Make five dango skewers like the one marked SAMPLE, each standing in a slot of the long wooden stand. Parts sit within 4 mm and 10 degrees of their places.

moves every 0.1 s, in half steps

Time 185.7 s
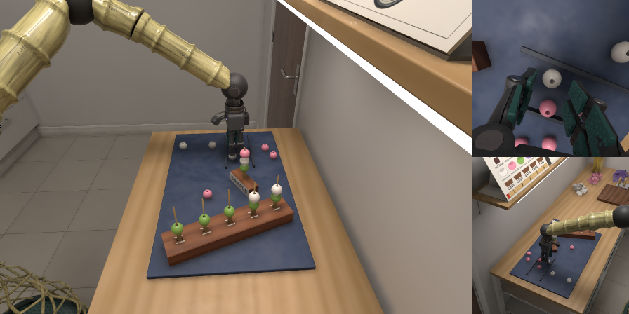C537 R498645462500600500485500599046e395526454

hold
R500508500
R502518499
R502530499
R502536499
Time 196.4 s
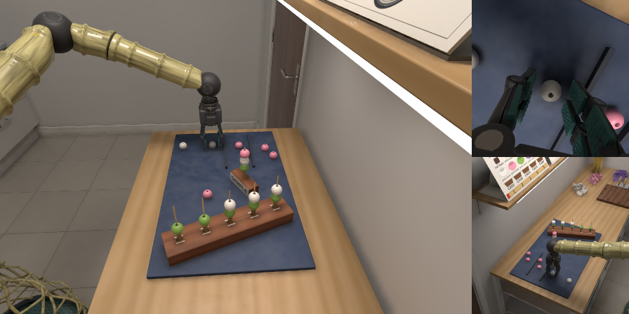C537 R476652481500600500599500515046e364550474

R500514500e502514504
R500506500
hold
hold
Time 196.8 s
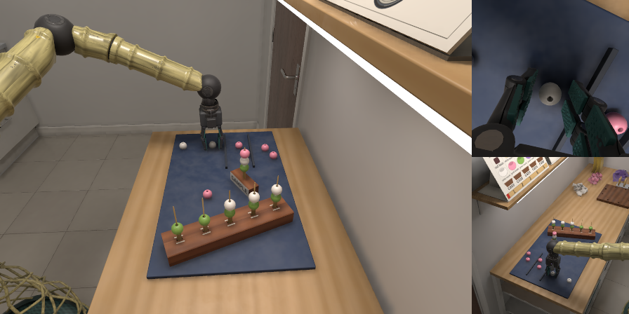C537 R476653481500600500599500515046e364552474

R499498498500500500475
hold
hold
hold
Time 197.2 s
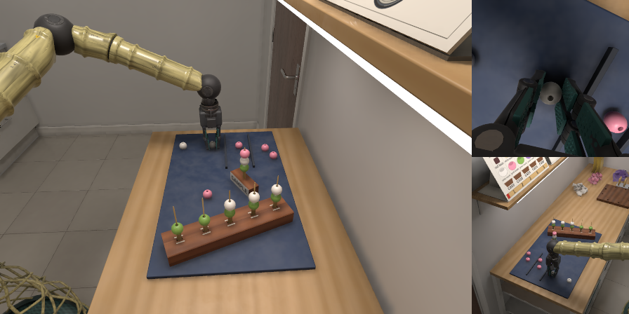C537 R476653480500600500599500515026e364552474

hold
R498500501500500500494
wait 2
R500500500
R500498500
R501486497
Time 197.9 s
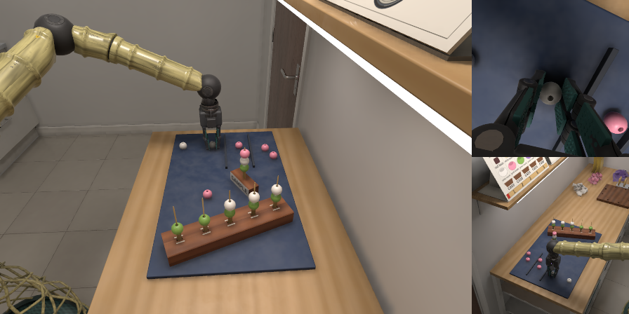C537 R476653481500600500599500515026e364552474

R499470489
R500454464
R501444437e497462488
R501442415e497458486
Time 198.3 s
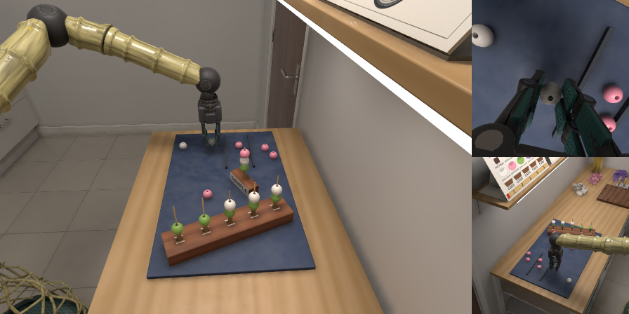C537 R476643471501600500599499515026e363545472

R501444406e503456483
R503446401e507452479
R504446398e511450477
R503448396e515454477
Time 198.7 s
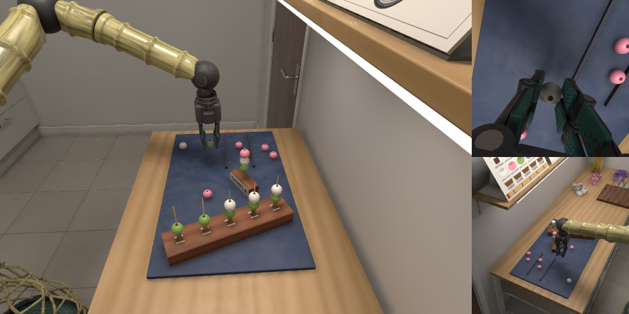C537 R477631449501600501599499515026e365534467

R502450394e517456476
R502452394e519458475
R502454394e523458473
R505454395e526458472
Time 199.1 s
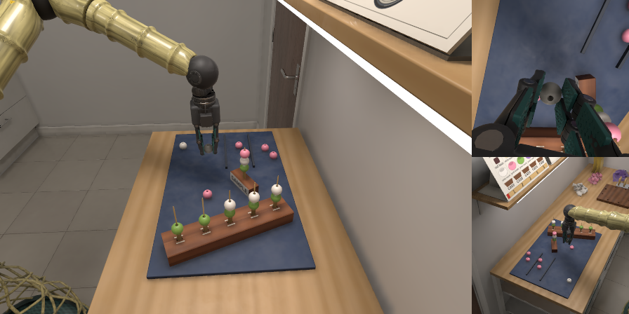C537 R478621427500600501599500515026e369524462

R504456394e529460468
R502458394e531460467
R502458394e533460466
R503458392e535460463
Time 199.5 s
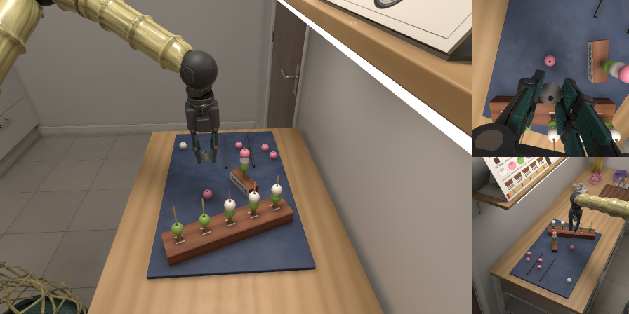C537 R479612404500600501599500515026e376515454

R503460392e536464460
R503462392e540464458
R503466396e540466458
R502474408e537472462
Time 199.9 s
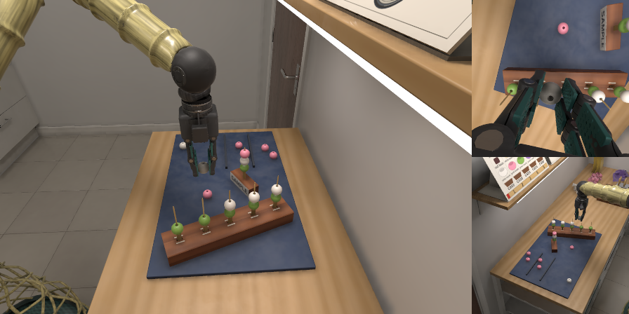C537 R480604381500600501599500515026e384506445

R502480421e533478466
R503488437e529484473
R501496451e525490479
R500504469
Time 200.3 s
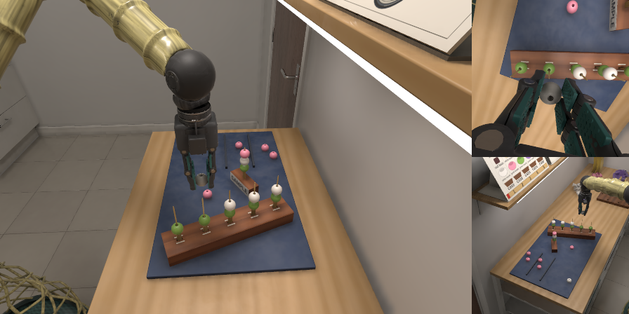C537 R480602369500600500599500515026e391502438

R499508485
R500504496
R499500498
hold
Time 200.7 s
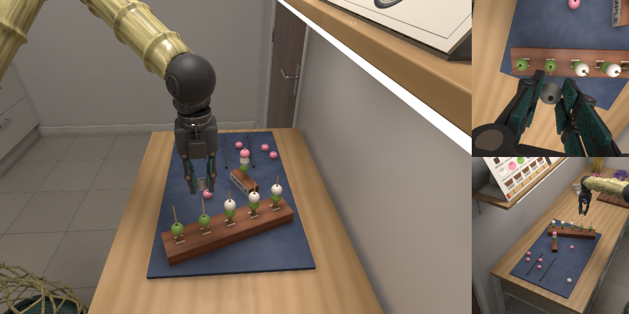C537 R480603367500600500599500515026e392502437

hold
R496510506
R496522511
R496534511
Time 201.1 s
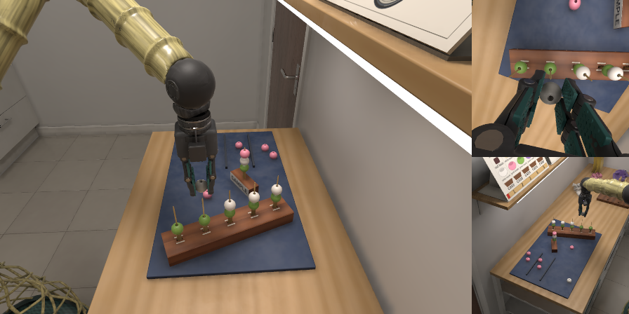C537 R480607369500600500599500515026e393503438

R497542508
R497538504e513516509
R498530501e512514507
R498530501
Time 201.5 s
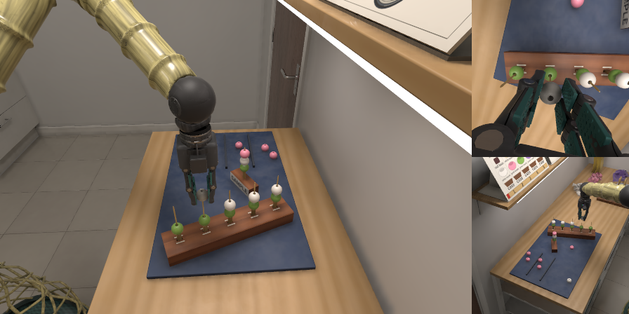C537 R480615370500600500599500515026e395506439

R498536501
R498550501
R498562501e528520502
R500552500
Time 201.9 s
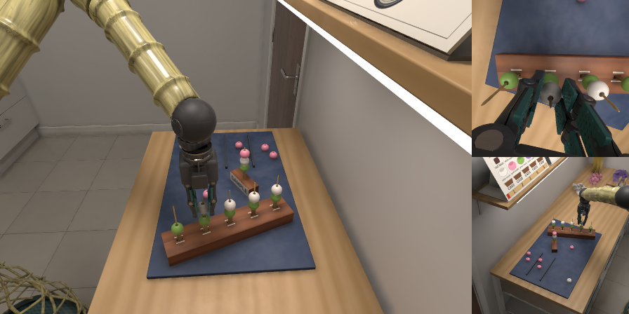C537 R479627370500600500599500515026e400509439

R500532500
R497512499
R496502500
hold
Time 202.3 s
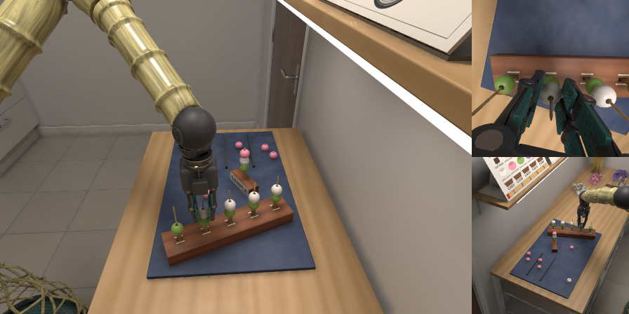C537 R479629370500600500599500515026e403510439

hold
R500500500500500500518
hold
hold
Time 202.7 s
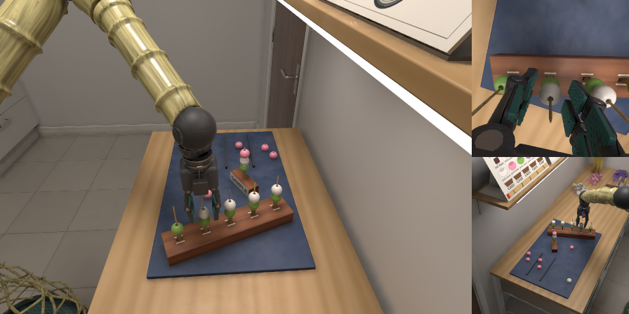C537 R479629370500600500599500515044e403510439

hold
R500498500
R500486500
R498470501
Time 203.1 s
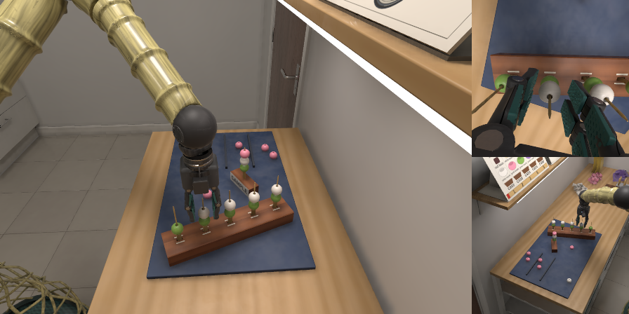C537 R480629370500600500599500515044e402509439

R498448501e475488503
R496436502e468486507
R494446514
R490464529
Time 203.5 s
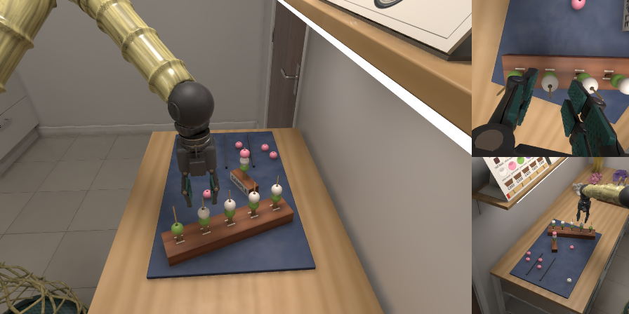C537 R479616372500600500599499515044e395506440

R483484557
R478498582e439518543
R471508596e432526548
R469512602e431526545
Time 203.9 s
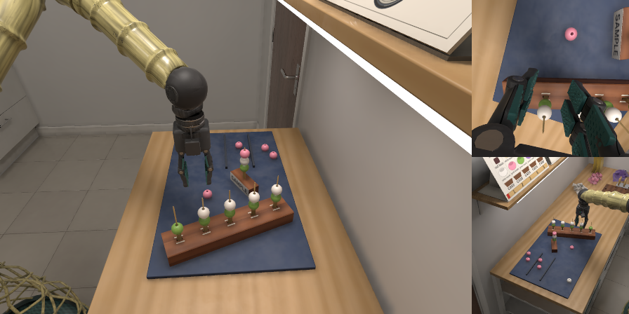C537 R473616390500600500599500515044e382509448

R471516601e432526542
R471518601e434528539
R469522602e436530533
R468522600e437530531
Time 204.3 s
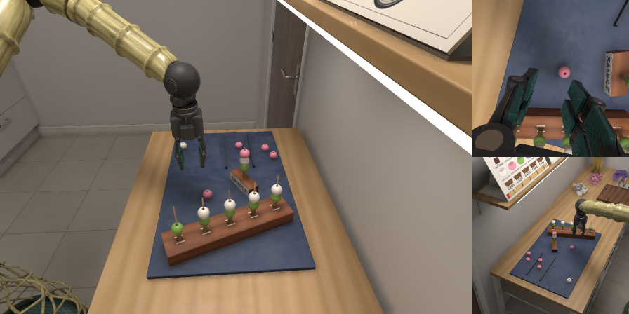C537 R467621412500600499599500515044e367516457

R470522599e441530529
R470524599e443530525
R471526601e447532524
R470528599501500502505e452526516
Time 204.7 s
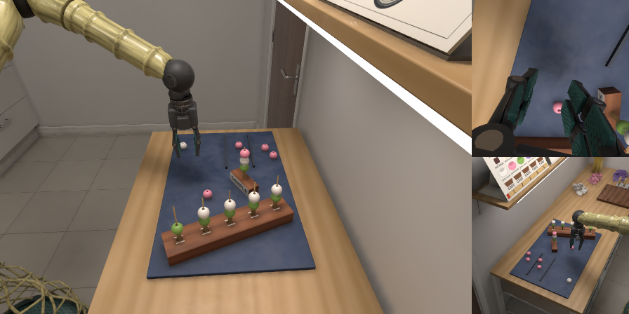C537 R461625431500600499599500515044e354523463

R472528598e467492496
R472528598e483458475
R473528595502500499497e497444466
R471530596e510446466
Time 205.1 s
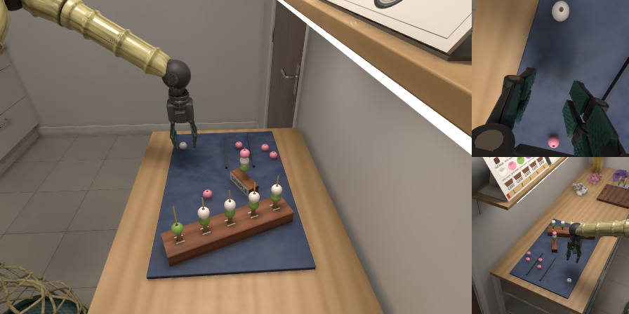C537 R454633454500600499599500515046e349518460

R472532594e522452467
R476532587e530460470
R479530575e534470474
R481526562e523488489
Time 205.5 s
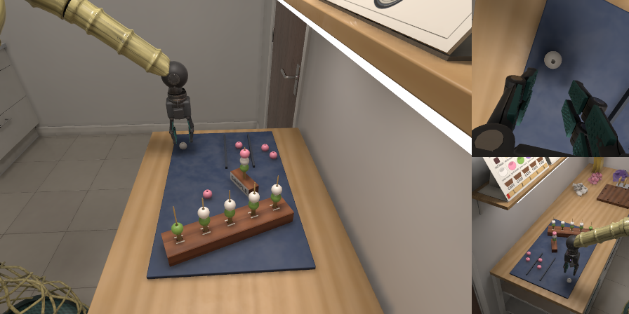C537 R449640472500600498599500515046e354510454

R485526547e510508506
R490524534e502516513
R494520519e503512510
R497512508e504506505
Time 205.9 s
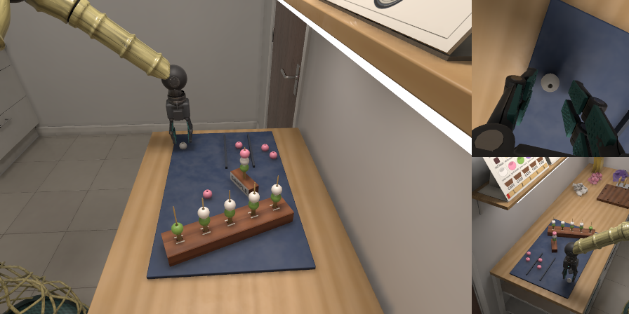C537 R447645479500600499599500515046e355513456

R499504503e503502501
Re502500499
hold
hold
R499508498503500501500
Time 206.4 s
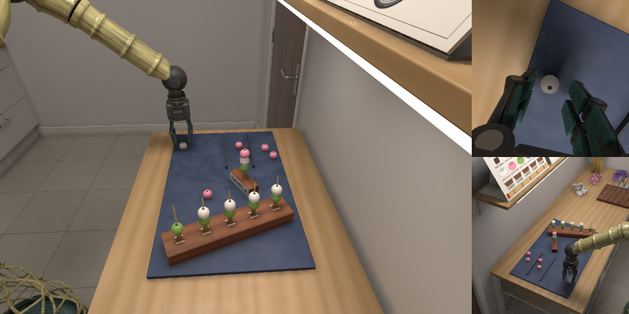C537 R447645479500600499599500515046e356513456

R497518499
R499530498502500499500
R500536500
R500528500e507516510
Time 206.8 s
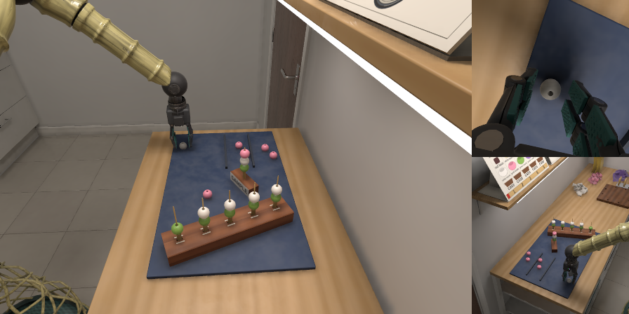C537 R447651479500600500599500515046e359515457

R500516500
R497506499
hold
hold
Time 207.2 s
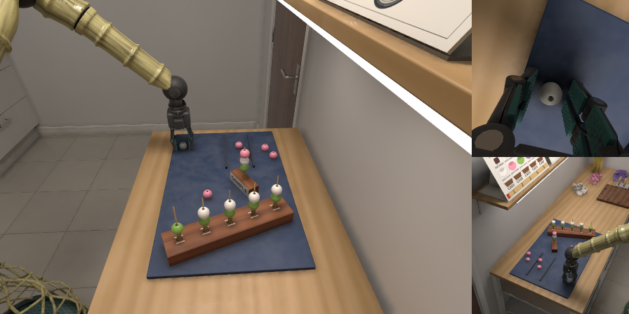C537 R447654479500600501599500515046e359516458

R500500500500500500475
hold
hold
hold
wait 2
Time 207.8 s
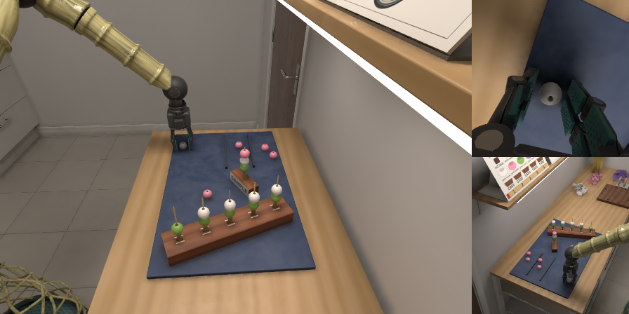C537 R447654479500600501599500515036e359516458

hold
hold
hold
R500498500500500500494
hold
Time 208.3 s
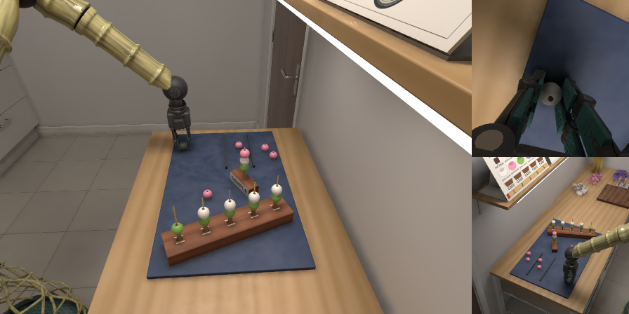C537 R447654479500600501599500515026e359516458

hold
hold
R499486498
R500472491
R504458467
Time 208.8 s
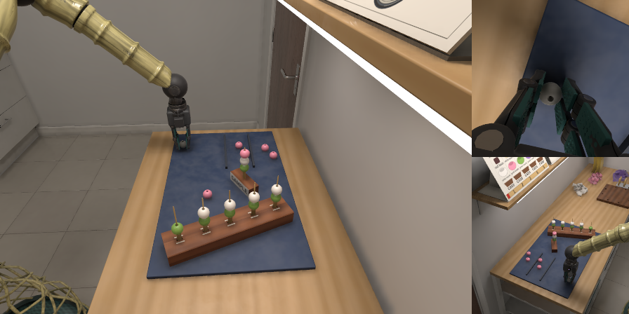C537 R447651478500600501599500515026e358515457

R507450441
R511446421
R511446408e503452461
R514448404e503454461
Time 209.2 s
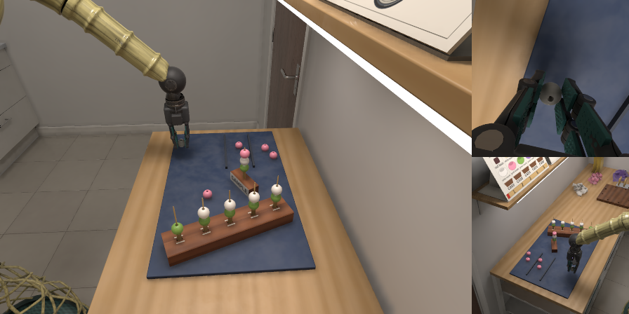C537 R449639462500600501599500515026e359504449

R513452403e506454457
R514454400e509456455
R514454400e509458455
R513454403e509460455
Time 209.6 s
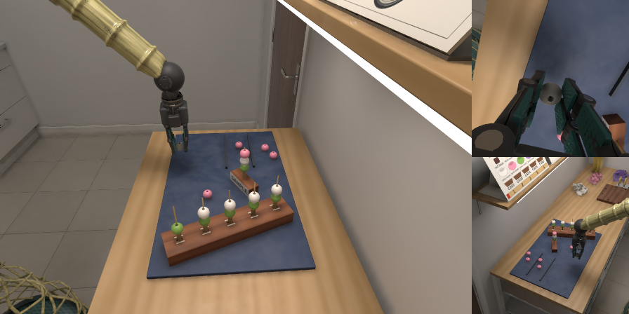C537 R452629441500600502599500515026e361493438

R514456400e511462455
R515458399e513464454
R515458397e513466454
R513458398
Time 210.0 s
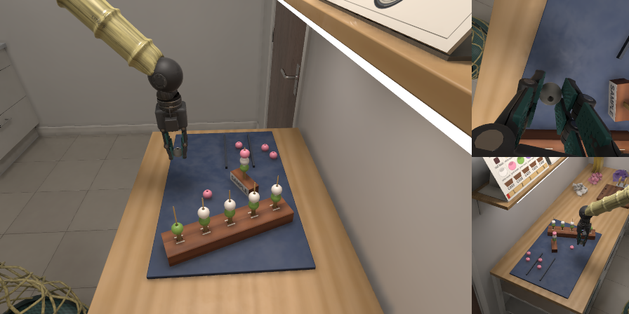C537 R455621422500600502599500515026e364485427

R513458398
R515460397
R516462396
R516464396
